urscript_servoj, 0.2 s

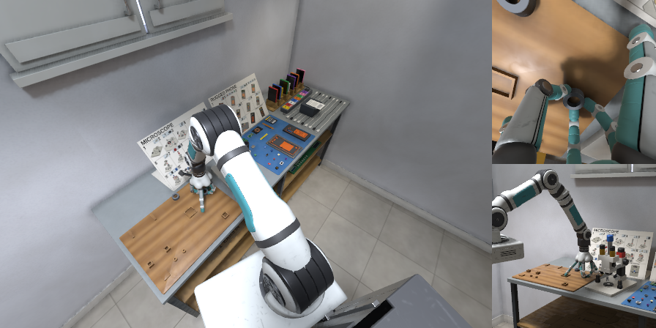R joints -6 56 91 0 33 102, 625 56 24, 0 0 -100, -11 -99 0, 29, tips 0 -21 146, 108 -35 133, 13 19 146, -14 19 146, -109 -35 133. Torso joints 721. Base. Camera 12 150 904, 58 -31 -75, -48 -88 0
servoj([-0.0973, 0.9702, 1.5955, 0.0011, 0.5749, 1.7731])
rq_move(208)
set_thumb([0.000, -0.021, 0.146])
set_index([0.108, -0.035, 0.133])
set_middle([0.013, 0.019, 0.146])
set_ring([-0.014, 0.019, 0.146])
set_little([-0.109, -0.035, 0.133])
set_torso([0.721])
set_base([0.000, 0.000, 0.0000])

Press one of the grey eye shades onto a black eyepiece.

servoj([-0.0965, 0.9689, 1.5964, 0.0012, 0.5752, 1.7723])
rq_move(232)
set_thumb([0.000, 0.006, 0.128])
set_index([0.102, -0.033, 0.138])
set_middle([-0.001, -0.003, 0.131])
set_ring([0.001, -0.002, 0.131])
set_little([-0.103, -0.033, 0.138])
set_base([0.000, 0.000, -0.0001])
